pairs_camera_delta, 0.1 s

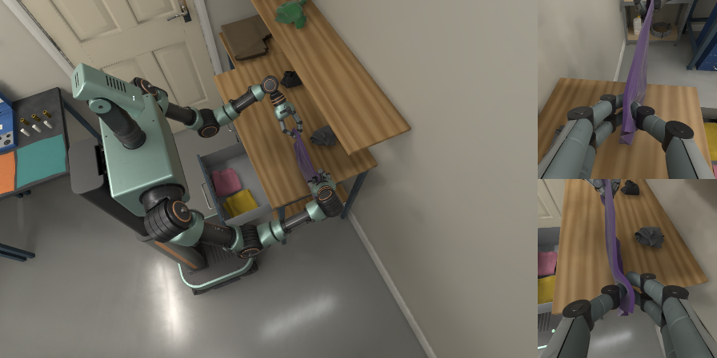R 198 -7 1235, -2 -37 93, 96 -27 -9, 0, tips 0 -6 146, 12 6 148, -12 5 147. L 119 -195 1334, 48 82 30, -86 52 -4, 0, tips 0 8 146, 12 -4 147, -12 -3 148. Base. Camera 2148, -6 -44 -90

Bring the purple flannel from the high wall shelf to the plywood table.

R: position x=-17 y=+11 z=+5 rotation rx=+0.0 ry=-0.1 rz=+0.0 thumb thumb_x=+0 thumb_y=+24 thumb_z=-15 index index_x=+0 index_y=-21 index_z=-11 middle middle_x=+0 middle_y=-19 middle_z=-10 | L: position x=-18 y=+11 z=+6 rotation rx=+0.0 ry=+0.0 rz=+0.1 thumb thumb_x=+0 thumb_y=-25 thumb_z=-14 index index_x=+0 index_y=+18 index_z=-10 middle middle_x=+0 middle_y=+20 middle_z=-11 | base forward=+0 left=+0 turn_left=+0.0
